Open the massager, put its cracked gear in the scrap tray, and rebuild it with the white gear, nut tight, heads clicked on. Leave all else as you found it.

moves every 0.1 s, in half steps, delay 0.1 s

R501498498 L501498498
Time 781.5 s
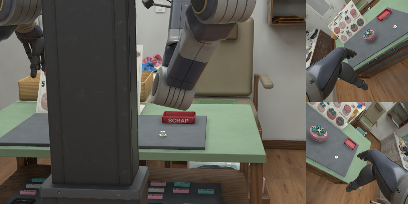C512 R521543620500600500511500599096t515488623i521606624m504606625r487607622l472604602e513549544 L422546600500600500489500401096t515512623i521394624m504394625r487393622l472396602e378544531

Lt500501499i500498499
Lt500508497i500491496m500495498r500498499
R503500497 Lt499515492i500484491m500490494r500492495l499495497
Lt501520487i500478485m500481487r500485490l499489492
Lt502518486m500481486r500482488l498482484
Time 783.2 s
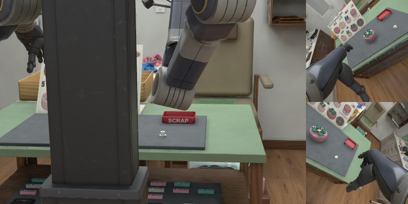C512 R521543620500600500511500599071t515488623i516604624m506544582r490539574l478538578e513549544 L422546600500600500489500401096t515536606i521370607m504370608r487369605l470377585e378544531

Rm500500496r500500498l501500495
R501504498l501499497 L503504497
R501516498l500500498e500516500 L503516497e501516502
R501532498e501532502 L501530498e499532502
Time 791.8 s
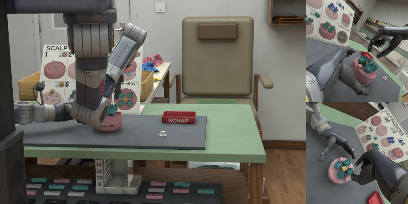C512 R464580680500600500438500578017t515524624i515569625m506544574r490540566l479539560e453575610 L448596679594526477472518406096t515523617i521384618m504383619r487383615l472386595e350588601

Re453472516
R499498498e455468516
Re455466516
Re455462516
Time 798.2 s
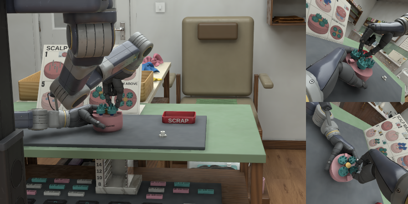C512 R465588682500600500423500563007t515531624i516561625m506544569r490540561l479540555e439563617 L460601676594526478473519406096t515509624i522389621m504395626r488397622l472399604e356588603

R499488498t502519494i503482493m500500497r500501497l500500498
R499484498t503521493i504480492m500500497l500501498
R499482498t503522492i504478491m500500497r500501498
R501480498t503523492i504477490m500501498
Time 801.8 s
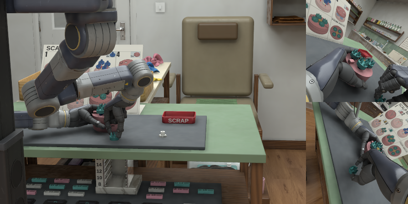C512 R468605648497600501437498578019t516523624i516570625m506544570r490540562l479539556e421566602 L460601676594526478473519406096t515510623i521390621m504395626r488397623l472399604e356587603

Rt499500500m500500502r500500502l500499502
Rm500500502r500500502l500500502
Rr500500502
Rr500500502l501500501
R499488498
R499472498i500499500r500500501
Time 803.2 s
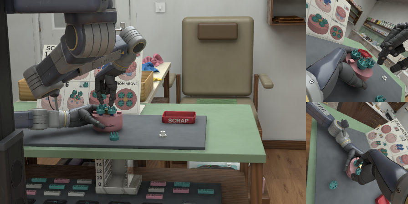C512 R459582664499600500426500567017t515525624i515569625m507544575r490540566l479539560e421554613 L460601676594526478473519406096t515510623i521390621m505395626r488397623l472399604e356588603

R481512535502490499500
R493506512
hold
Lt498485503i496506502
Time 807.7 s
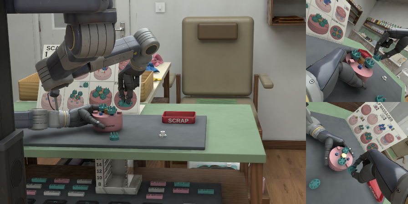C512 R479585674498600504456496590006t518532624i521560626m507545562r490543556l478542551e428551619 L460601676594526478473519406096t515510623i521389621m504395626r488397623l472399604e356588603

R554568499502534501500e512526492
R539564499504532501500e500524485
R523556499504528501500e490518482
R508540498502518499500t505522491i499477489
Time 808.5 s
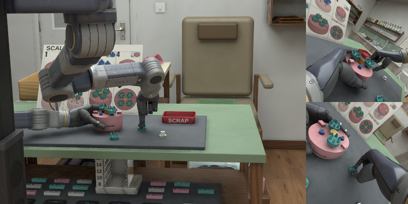C512 R490605674498600507485493599005t522532624i516560625m507545562r490543556l478542551e429559615 L460601676594526478473520406096t515510623i521389621m504395626r488397623l472399604e356588603

Rt497499500i501501500 Lt500485503i497505501m500510501
Rt497497500i501502500
Rt499497500i501503500
Rt499496500i500504500m500500501
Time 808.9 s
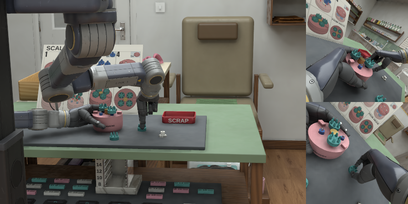C512 R490605674498600507485493599009t520530624i516563626m507545562r490543556l478542551e429559615 L460601676594526478473519406096t515510624i521390621m504395626r488397623l472399604e356588603

Rt497492500i499508499m500499505r500500503l500499501
Rt497495501i499506500m500499506r500500504l501498505
Rt497497500m500500506r500499504l500498504
Rt498500500i499501500m499500506r500498507l501498504
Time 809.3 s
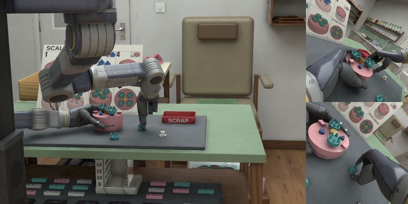C512 R490605674498600507485493599019t517523624i516570625m507544567r490543559l478540553e429559615 L460601676594526478473519406096t515510624i521390621m504395626r488397623l472399604e356588603

Rm499500505r500497504l500499505
Rt499500500m500499504r500498503l501500504
Rm500499503r500500502
Rm500500502r500500502
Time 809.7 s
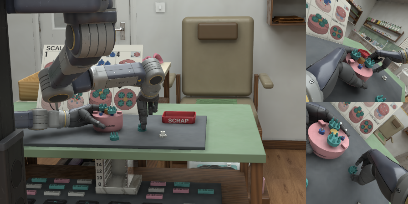C512 R490605674498600507485493599019t516523624i515570625m506543573r490540565l479539559e429559615 L460601676594526478473519406096t515510624i521390621m504395626r488397623l472399604e356588603

Rm500500501l500500501
R499496498
R499480498
R498464499500504500500
R495462497498516501500t500506499i501494499m500500499r500500499l501500499
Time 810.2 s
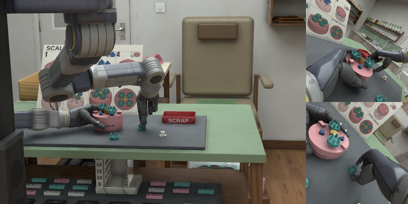C512 R490603674498600507485493599019t515523624i515570625m506543574r490540566l478539560e429558616 L460601676594526478473519406096t515510624i521390621m504395626r488397623l472399604e356588603

R491468498498530501500t499500500i500501500m500500501r500501500l501500500e467476493
R485468498498536501500t500508499i501492499m500500499r500500499l500500499e454472486
R478464496498536501500t500498501i500502501m500500501r500500501l500500501e450472479
R474462497498536501500i499501501
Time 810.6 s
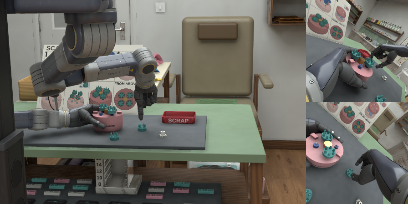C512 R488596674498600506504494600015t515526624i516568625m506543574r490540566l479539559e422554614 L460601676594526478473519406096t515510624i521390621m504395626r488397623l472399604e356588603

R470464498498536501500
R468466497498536501500t500498500
R465468496498536501500
R463470496498536501500l500500499e454466464
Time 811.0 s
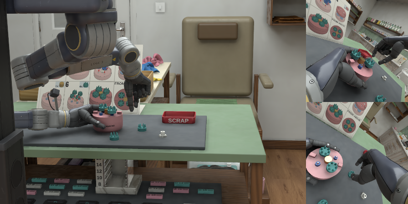C512 R482588673499600505531496595017t515525625i515569626m506543574r490540567l479539560e411548607 L460601676594526478473519406096t515510624i521390621m504395626r488397623l472399604e356588603

R462472497498536501500
R460474497496536501500
R460478497496536499500
R462486497498536499500
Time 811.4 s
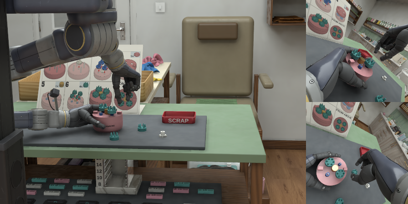C512 R473582673500600503556498583017t515524624i515569626m506543574r490540567l478539559e402541599 L460601676594526478473519406096t515509624i521390621m504395626r488397623l472399604e356588603

R463494496498536501500
R470506496499538502500e490500482
R480514497498538501500e498504492
R491516498498536501500
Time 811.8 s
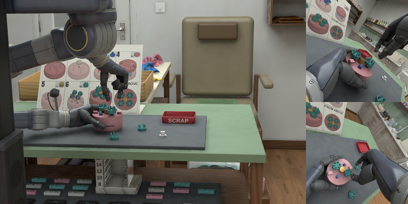C512 R465580672500600502577499564017t515524624i515569626m506543574r490540567l478539559e398540593 L460601676594526478473519406096t515509624i521390621m504395626r488397623l472399604e356588603

R498514499498532501500
R499508498498520501500
Lt498486503i498505502m500511501
hold
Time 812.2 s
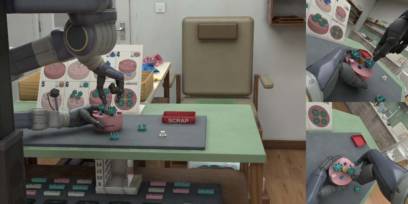C512 R464583672501600500589499546017t515524624i515569626m506543574r490540567l478539559e399542593 L460601676594526478473519406096t515509624i521390621m504395626r488397623l472399604e356588603

hold
R503514497
R505526496501500502500
R503526497
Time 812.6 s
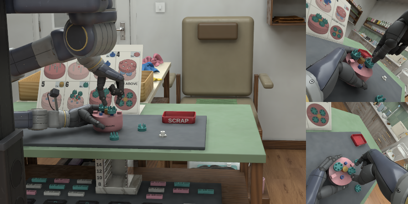C512 R464585672500600500589500545017t515524624i515569626m506543574r490540567l478539559e399543593 L460601676594525478473519406096t515511623i522390621m504395626r488397623l472399604e356588603

R501518498
R499510498
hold
hold
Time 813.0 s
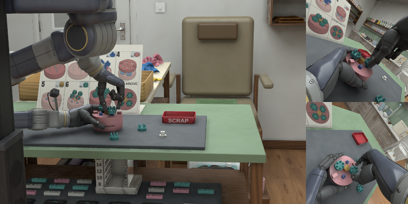C512 R464589672500600500589500545017t515524624i515569626m506543574r490540567l478539559e400545593 L460601676594525478473519406096t514511623i522390621m504395626r488397623l472399604e356588603

Rt500504500i500494500
Rt500505500i501493500
Ri501492499
Rt500504500
Rt500504500i500498499 Lt500485503
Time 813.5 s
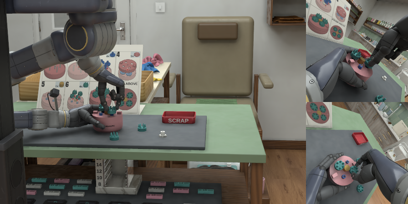C512 R464589672500600500589500545010t515528624i515564626m506543574r490540567l478539559e400545593 L460601676594525478473519406096t514511623i522390621m504395626r488397623l472399604e356588603

Rt500505500
Rt500508498i501491498m500500499r500500499
Rt501516495i503482494m500500497r500500497l501500498
Rt502523491i504475490
R502500499m500500497r500500497l501501497
R502498499t501523491i504477490m500500497r500500497
R502496499i504477491m500500497r500500497l501500498
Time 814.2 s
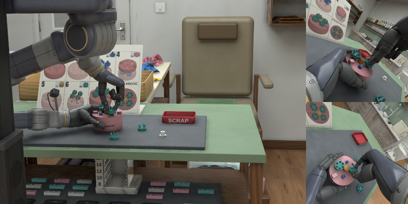C512 R464589672500600500589500545005t516532624i515561625m507543572r490540564l479539557e400545593 L460601676594525478473519406096t515510624i522390621m504395626r488397623l472399604e356588603

R502492499m500500497r500500497l500500498
R501490498
R501490498t501522492i504476490m500500497r500500497l500500498e497488505
R501486498
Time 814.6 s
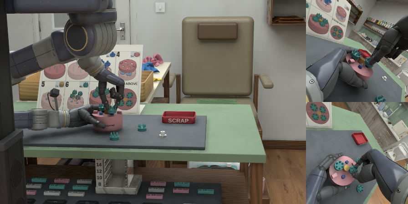C512 R465588672500600500589500545005t516532624i515561625m507544568r490540560l479540555e400545593 L460601676594525478473519406096t516509624i522389621m504395626r488397623l472399604e356588603

R499484498m500500497r500501497l500501498
R499482498500498500500 Lt496486503i497506502
R499486498t507519493i493480491m500501497l500501498
R502492499t510512497i492486494r500501499
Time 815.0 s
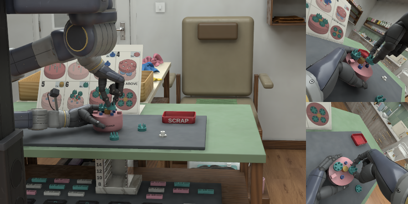C512 R464585672500600500589500546002t510534623i527558625m507544565r490541558l478541552e399542593 L460601676594525478473519406096t515510624i522389621m504395626r488397623l472399604e356588603

R502496499t511509498i494488495l500501499
Ri502489497m500501499r500501499
Rt504513497r499501499
R504498499t501513496i501490497r499501499
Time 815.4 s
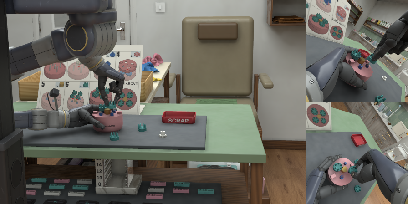C512 R465584672500600500589500546007t518530624i516559625m507545563r490542557l478542551e399542594 L460601676594525478473519406096t514511623i522390621m504395626r488397623l472399604e356588603

R516492512500496500500
R531488526500492500500i502488496r500501500
R546498541500490500500t501513497i502487496
R557512550501490498500t501513496e538496558
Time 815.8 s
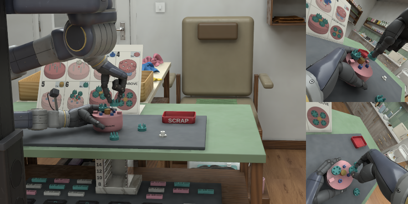C512 R468583675500600500588500548007t517531624i515561626m507545562r490542556l478542551e401541598 L460601676594525478473519406096t514511623i522390621m504395626r488397623l472399604e356588603

R558526554501488498500t501515496i502485495e541500554 Lt500484503
R554538549502488499500t502517495i503483494
R548550542502490499500t503520493i504481492
R539560534501490498500t503522492i504478491
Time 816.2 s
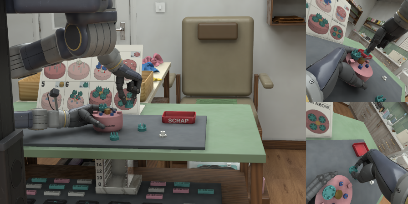C512 R480588686501600500583499556006t516531624i515560626m507545562r490543556l478542551e410541609 L460601676594525478473519406096t515510624i521390621m504395626r488397623l472399604e356588603

R525562520501490498500t503524491i504476490
R513556509502490499500e518522505
R503540503
R500526500
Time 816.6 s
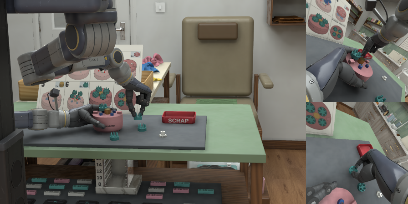C512 R486601692502600500579498562006t516532624i515560626m507545562r490543556l478542551e416547613 L460601676594526478473519406096t515509624i521390621m504395626r488397623l472399604e356588603

R499516498
R501508498t502518494i503482493
Rt501506498i501494498
Rt500499500i500501500
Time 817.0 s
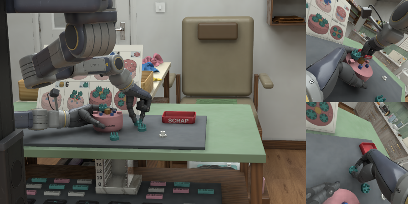C512 R486605692502600501578498562006t516532624i516560626m507545562r490543556l478542551e417549613 L460601676594525478473519406096t515509624i521390621m504395626r488397623l472399604e356588603

R499502498t500498500i500502500
Rt500497500i499503500
Rt500496500i499504500
Rt500492500i500509500m500499505r500499502l501498504
Rt499495500i500510499m500499504r500498506l500499503
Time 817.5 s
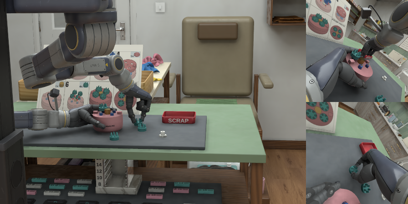C512 R486605692502600501578498562011t516528624i515564626m507545562r490543556l478542551e417549613 L460601676594525478473519406096t515509624i521390621m504395626r488397623l472399604e356588603

Ri500507499m500499508r500499504l501498506
R501498498i500501500m499500506
Rm499500506r500498503l500500503
Rm500500504r500498504l500500502
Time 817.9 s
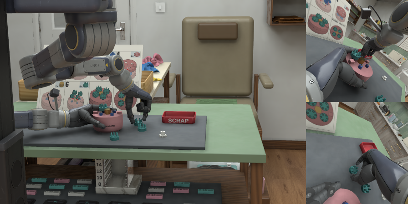C512 R486605692502600501578498562020t515523624i515573625m507544570r490541561l479539556e417549613 L460601676594525478473519406096t515509624i521390621m504395626r488397623l472399604e356588603

Ri500498500m500500502l500500502
Rm500500502r500500502
Ri500499500r500501501
R499496498r500501501
R499482498
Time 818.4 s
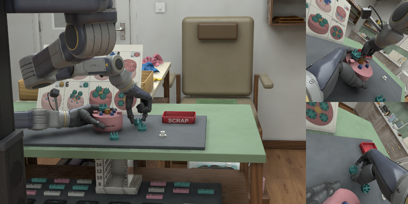C512 R486605692502600501578498562019t515523624i515571626m506544574r490540565l478539559e417549613 L460601676594525478473519406096t515509624i521390621m504395626r488397623l472399604e356588603

R499462498i500499500r500500501
R493444498500504500500t500505499i500494499m500500499r500500499
R483436492498508501500t499500500i500499500m500499500r500500501e484468501
R464434486498510501500t500501500m500500501e472466490
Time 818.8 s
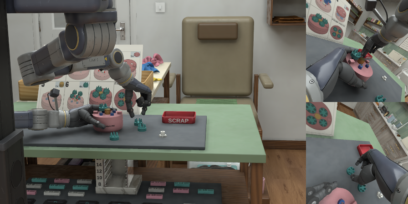C512 R485598692502600501579498561018t515524624i515570625m506544574r490540566l478539559e416546613 L460601676594525478473519406096t515509624i521390621m504395626r488397623l472399604e356588603

R446436479501510502500m500500501r500500501
R430446475501510502500
R423460473498512501500 Lr500505501
R421474473498512501500e465490460
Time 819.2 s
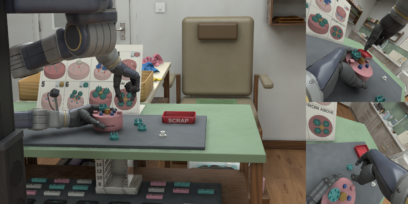C512 R474584688501600501584499555017t515524624i515570626m506543575r490540566l478539559e408540608 L460601676594525478473519406096t515509624i521390621m504395626r488397623l472399604e356588603

R424488475499510502500
R442506480499510502500
R464520486498510501500
R485516492
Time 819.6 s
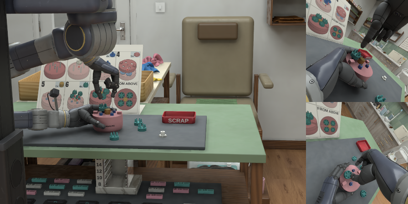C512 R458582683500600500588500548017t515524624i515570626m506543575r490540566l478539559e401540599 L460601676594525478473519406096t515509624i521390621m504395626r488397623l472399604e356588603

hold
hold
hold
hold
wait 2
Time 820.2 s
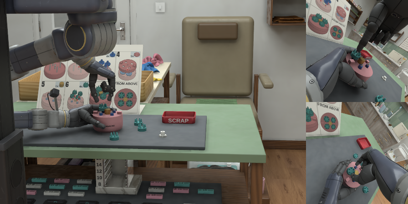C512 R456584682500600499589500546017t515524624i515570626m506543575r490540566l478539559e401541598 L460601676594525478473519406096t515509624i521390621m504395626r488397623l472399604e356588603

R502500499
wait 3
R499510498
R499522498502500501500
R501522498
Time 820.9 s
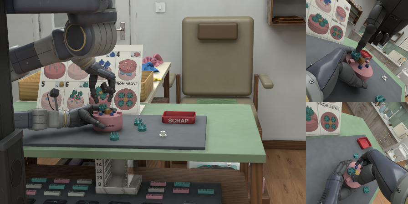C512 R456585682500600500589500546017t515524624i515570626m506543575r490540566l478539559e401542598 L460601676594525478473519406096t515509624i521390621m504395626r488397623l472399604e356588603

R501516498
hold
hold
R501500498
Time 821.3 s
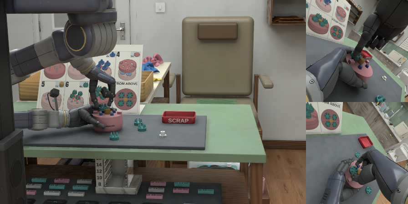C512 R456588682500600500589500546017t515524624i515570626m506543575r490540566l478539559e402544597 L460601676594525478473519406096t515509624i521390621m504395626r488397623l472399604e356588603

Rt500505500i500495500
hold
Ri500494500
Rt500504500i500494500
Rt500504500i500494500
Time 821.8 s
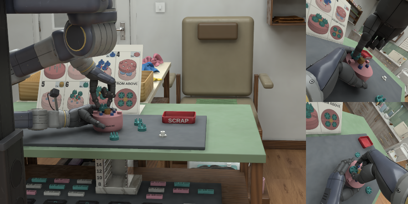C512 R456589682500600500589500546010t515529624i516564626m506543575r490540566l478539559e402544597 L460601676594525478473519406096t515509624i521390621m504395626r488397623l472399604e356588603

Rt500499500i501494500
Rt500504499i501494498m500500499
Rt501514496i502485495m500500497r500500497l501500498
Rt501518494i502483493
Rt500511497i501490497m500500497r500500497l501500497
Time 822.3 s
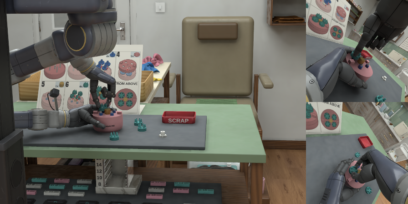C512 R456588682500600500589500545007t516530624i515560626m506544573r490540565l479539558e402544597 L460601676594525478473519406096t515509624i521390621m504395626r488397623l472399604e356588603

Rt500513496i502488496m500500497r500500497
R500496500t500515496i502486495m500500497r500500497l500500498
Rt501517494i503483493m500500497r500500497l500500498
R500494500t501519493i504481492m500500497r500500497l500501498
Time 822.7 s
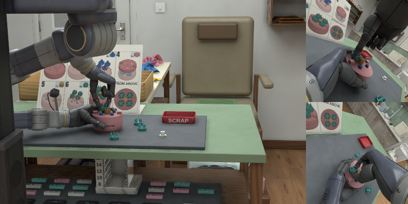C512 R456588682500600500589500545006t516531624i515560625m506544570r490540561l479540555e402544597 L460601676594525478473519406096t515509624i521390621m504395626r488397623l472399604e356588603

R499490498t501522492i504479491m500500497l500501498
R501488498t501522492i504478491m500500497r500501497l500501498 Lt497486503i498505502r501505501
R499486498i503477490m500500497l500501498
R499484498m500500497l500501498
